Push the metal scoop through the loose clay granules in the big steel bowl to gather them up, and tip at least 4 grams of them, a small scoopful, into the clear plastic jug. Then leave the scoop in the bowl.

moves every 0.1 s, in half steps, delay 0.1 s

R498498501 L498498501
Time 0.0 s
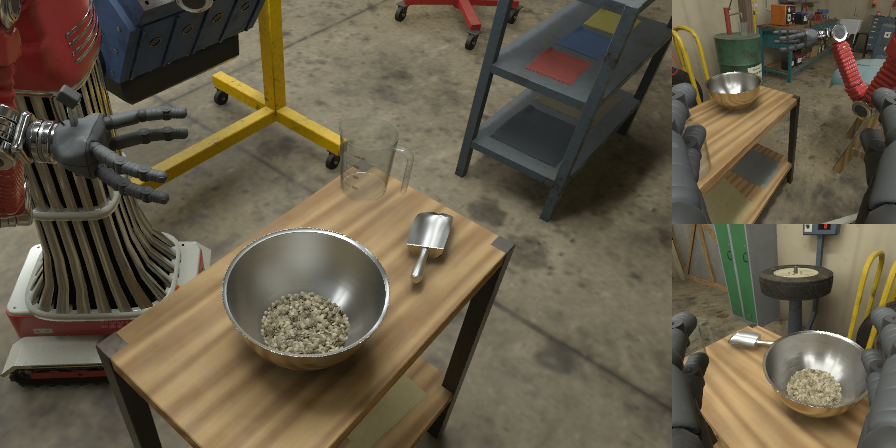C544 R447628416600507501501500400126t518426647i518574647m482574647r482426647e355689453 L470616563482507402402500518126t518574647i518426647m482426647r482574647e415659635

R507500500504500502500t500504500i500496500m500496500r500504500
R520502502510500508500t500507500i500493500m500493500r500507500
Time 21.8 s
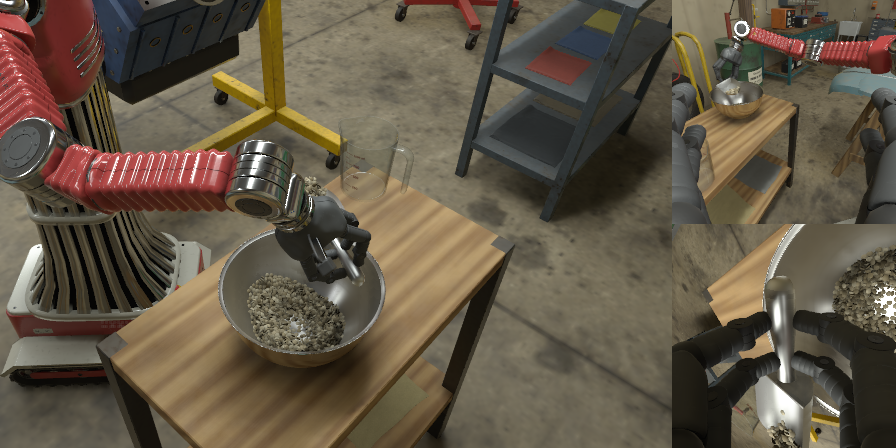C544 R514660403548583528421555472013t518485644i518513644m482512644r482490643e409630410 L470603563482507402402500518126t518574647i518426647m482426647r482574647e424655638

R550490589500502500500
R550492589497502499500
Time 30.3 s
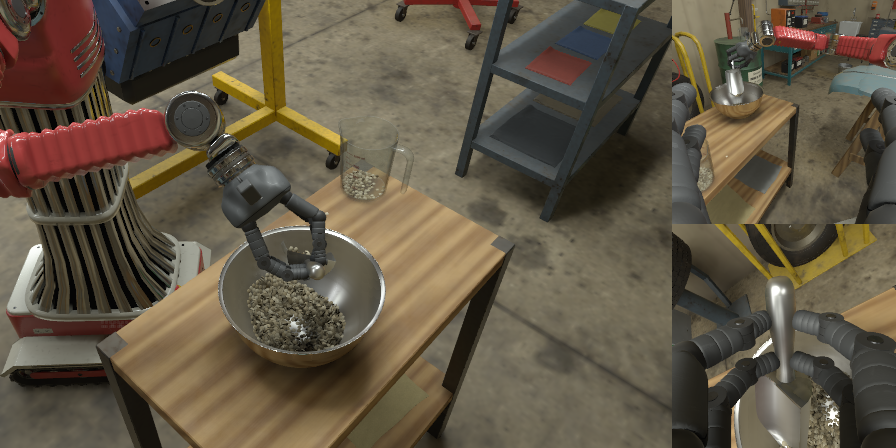C544 R497651380564562454423545454013t519485644i518513644m482511644r482489644e379623397 L470603563482507402402500518126t518574647i518426647m482426647r482574647e424655638

R496588505510500501500
R498574501511498503500
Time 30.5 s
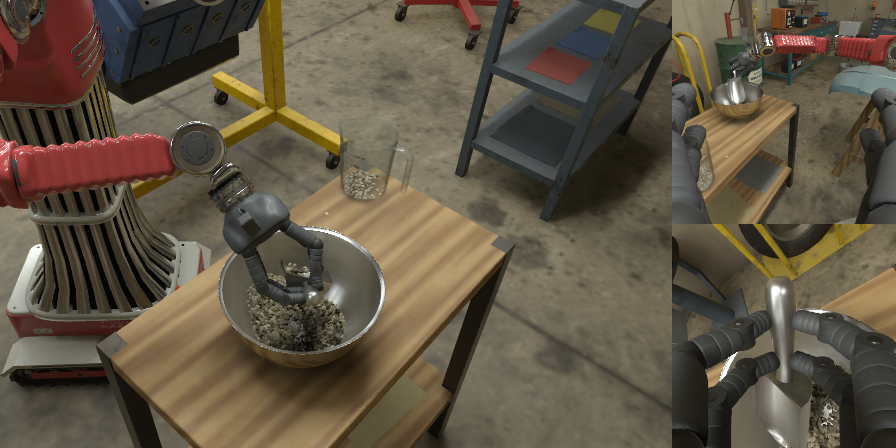C544 R497662381563564456423546456013t519485644i518513644m482511644r482489644e378626397 L470603563482507402402500518126t518574647i518426647m482426647r482574647e424655638

R499562498513500502500
R499546498513500502500
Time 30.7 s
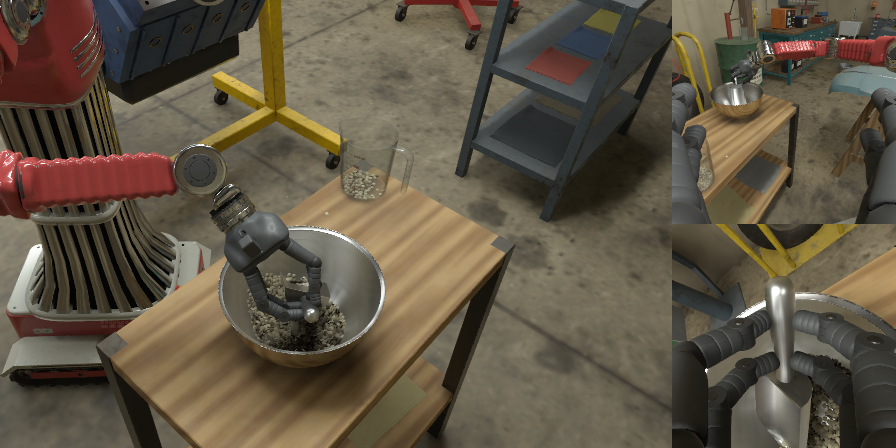C544 R497668381563566458423547457013t519485644i518513644m482511644r482489644e378628397 L470603563482507402402500518126t518574647i518426647m482426647r482574647e424655638

R498538497511500503500
R499526498508500502500
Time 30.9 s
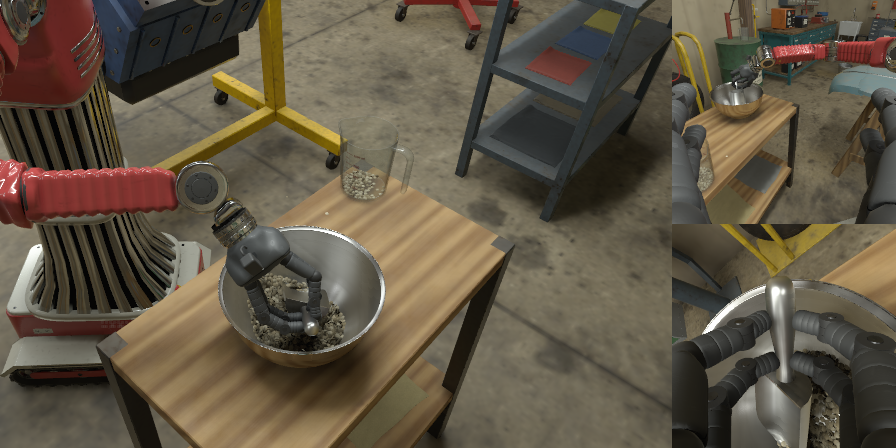C544 R497675381562568462422549460013t519485644i518513644m482511644r482489644e379631398 L470603563482507402402500518126t518574647i518426647m482426647r482574647e424655638

hold
R498500501
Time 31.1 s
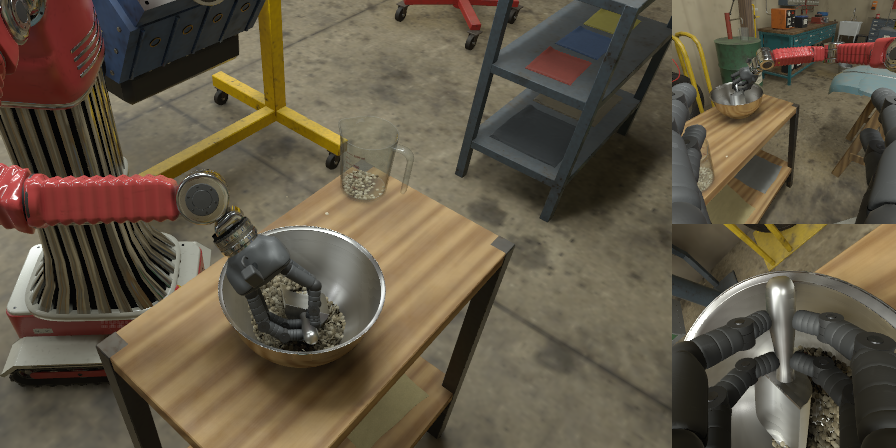C544 R497677380562570463422549461013t519485644i518513644m482511644r482489644e379632398 L470603563482507402402500518126t518574647i518426647m482426647r482574647e424655638

hold
hold
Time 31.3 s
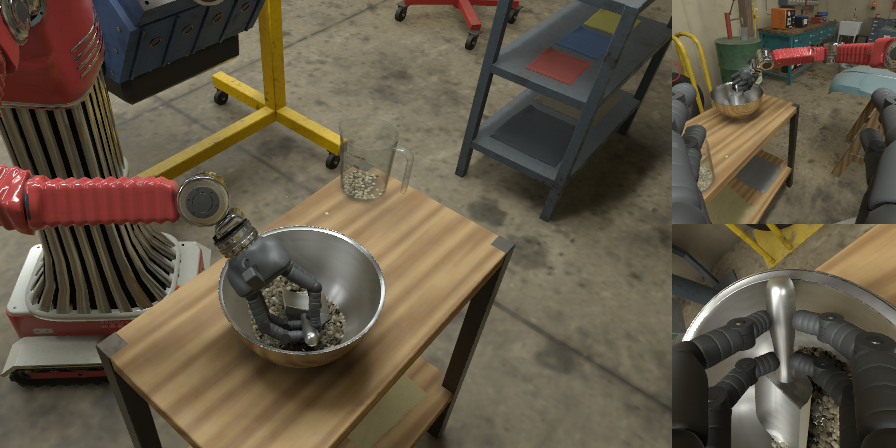C544 R497678380562570464422549461013t519485644i518513644m482511644r482489644e379632398 L470603563482507402402500518126t518574647i518426647m482426647r482574647e424655638

hold
hold
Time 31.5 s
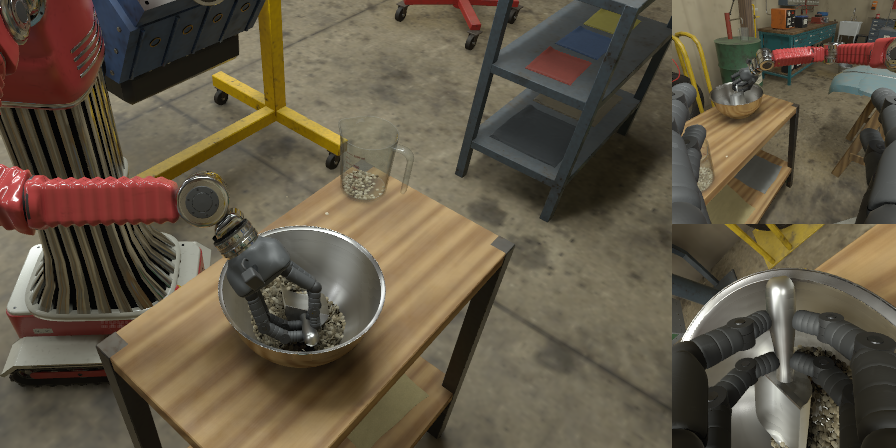C544 R497678380562570464422549461013t519485644i518513644m482511644r482489644e379632398 L470603563482507402402500518126t518574647i518426647m482426647r482574647e424655638

hold
hold
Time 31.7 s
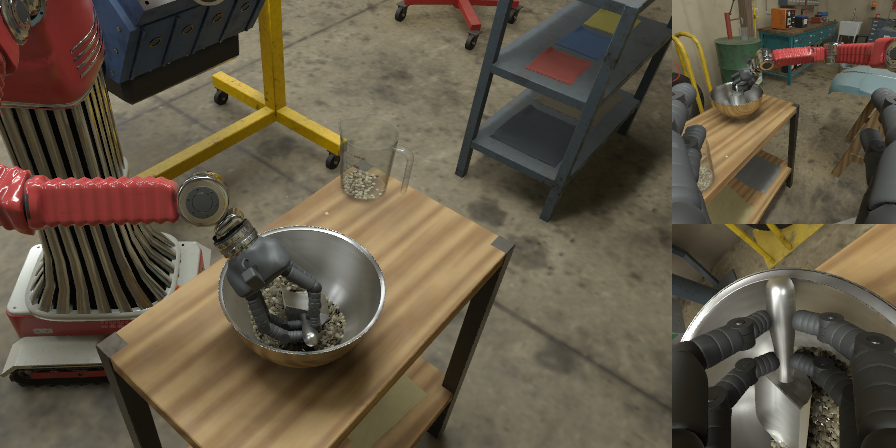C544 R497678380562570464422549461013t519485644i518513644m482511644r482489644e379632398 L470603563482507402402500518126t518574647i518426647m482426647r482574647e424655638

hold
Rt500520491i500469483m500470482r500527485
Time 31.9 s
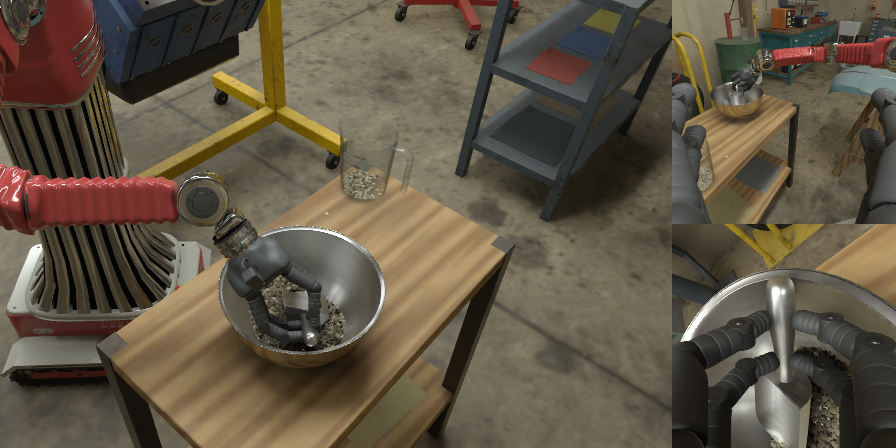C544 R497678380562570464422549461013t519485644i518513644m482511644r482489644e379632398 L470603563482507402402500518126t518574647i518426647m482426647r482574647e424655638

Rt500505498i500492497m500492497r500507497
Rt500499500i500500501m500500501r500501500
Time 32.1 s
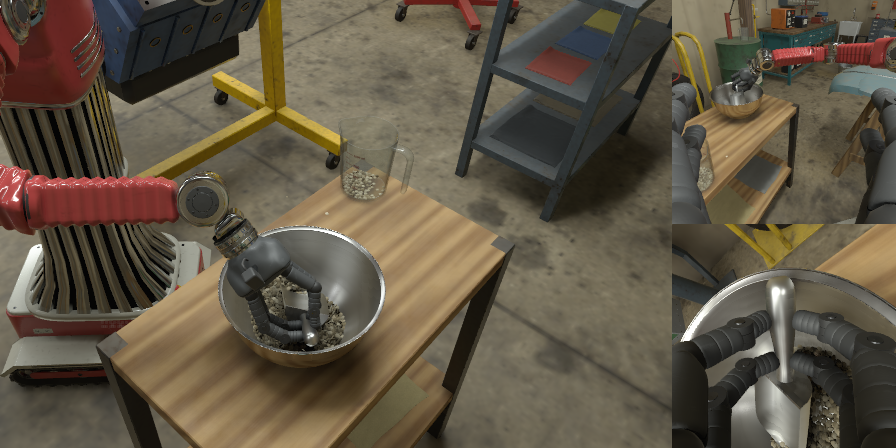C544 R497678380562570464422549461013t519484645i518513644m482511644r482489644e379632398 L470603563482507402402500518126t518574647i518426647m482426647r482574647e424655638

Ri500501500m500501500r500500499
Rr500500499
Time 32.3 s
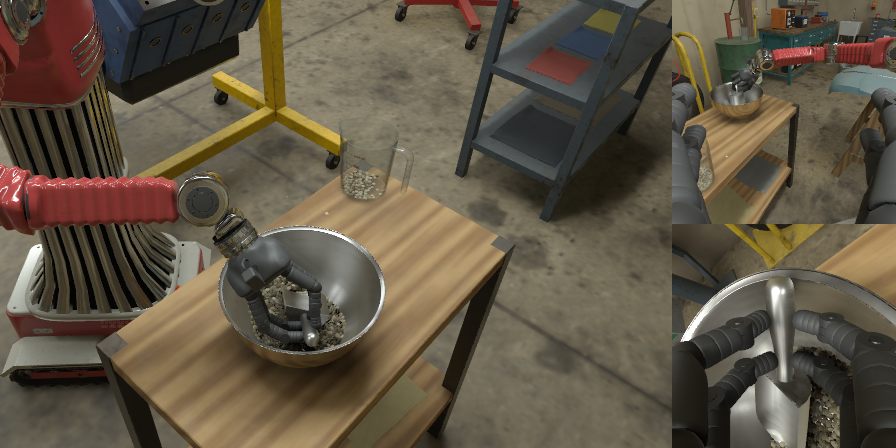C544 R497678380562570464422549461016t519483645i518515646m482513645r482487645e379632398 L470603563482507402402500518126t518574647i518426647m482426647r482574647e424655638

Rt500499500i500500499m500500499
Rt500497500i500502500m500502500r500497501
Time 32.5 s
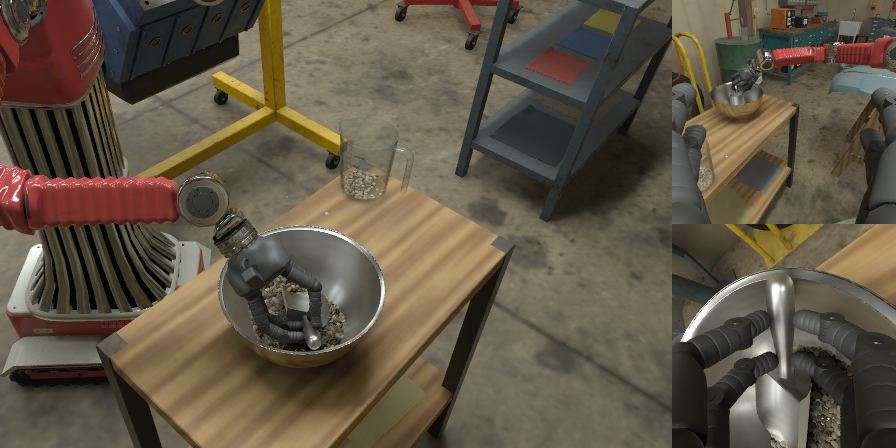C544 R497678381562570464422549461015t519483645i518515645m482513645r482487644e379632398 L470603563482507402402500518126t518574647i518426647m482426647r482574647e424655638

Rm500502500r500498501
Rt500499500i500502500
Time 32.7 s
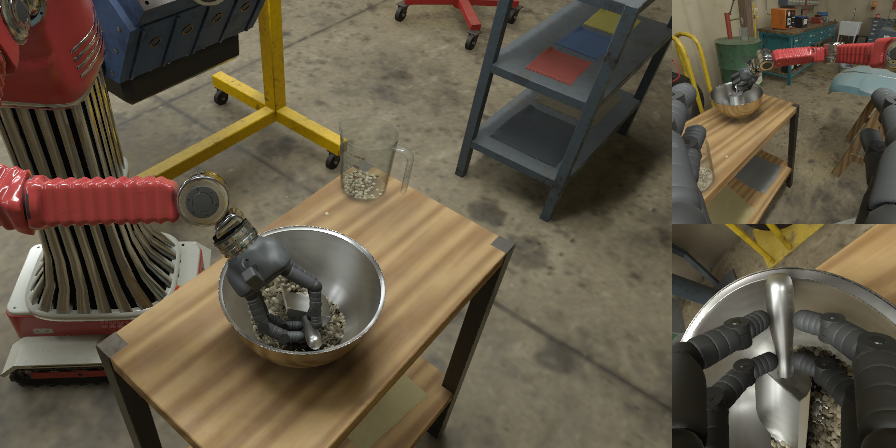C544 R497678381562570464422549461017t519482645i518515645m482513644r482487644e379632398 L470603563482507402402500518126t518574647i518426647m482426647r482574647e424655638

Rt500499501i500504501m500505501r500495501
R496494500t500498501i500505501m500507501r500493501
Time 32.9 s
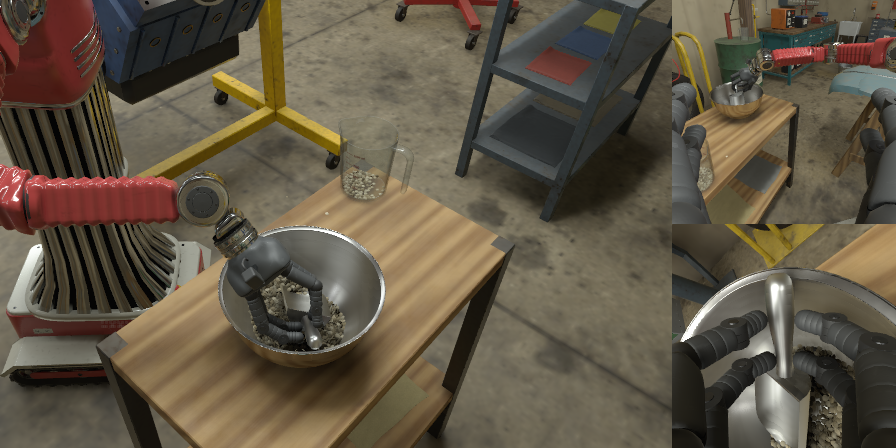C544 R497678381562570464422549461020t519481645i518516645m482515644r482485645e379632398 L470603563482507402402500518126t518574647i518426647m482426647r482574647e424655638

R485482506i500505502m500507502r500493502
R475468512t500498501i500504501e484416484
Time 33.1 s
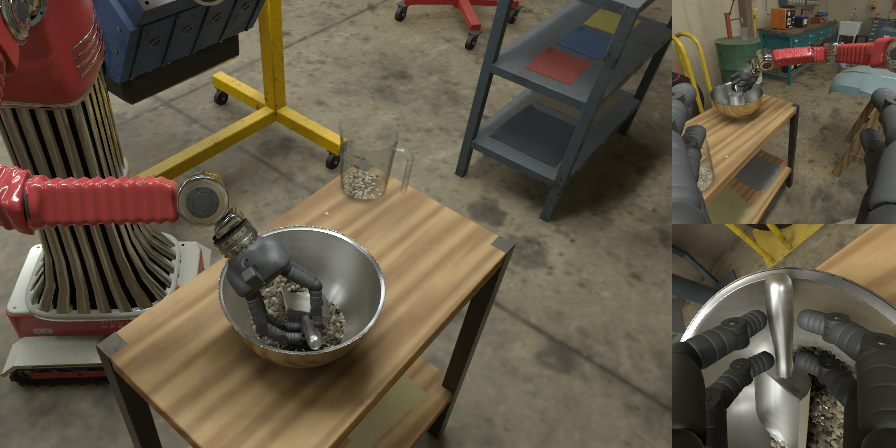C544 R497678381562570464422549461023t519480645i518519646m482518645r482482645e379632398 L470603563482507402402500518126t518574647i518426647m482426647r482574647e424655638

R471458517r500497501
R472458519t499498501e496344498
